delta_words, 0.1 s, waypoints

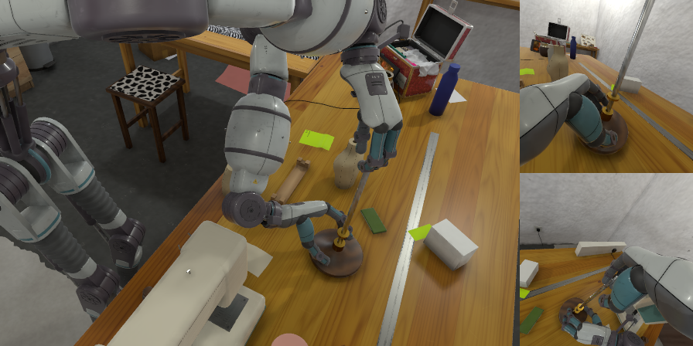R 218 486 552, -1 100 -1, 21 0 -98, 25, tips 21 37 153, 31 84 155, 5 81 154. L 204 779 543, 62 68 -40, -66 18 -73, 64, tips 21 -15 153, 30 -100 155, 6 -99 154. Base. Camera 1602, 2 70 71, 100 -3 0

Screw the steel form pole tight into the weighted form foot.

R down 3 near 3 ccw 39 open 6t500500500i498503501m501507502 L right 2 down 11 away 2 tipnear 1 tipleft 1 open 3t501499500i500500500m496493502 B499499500
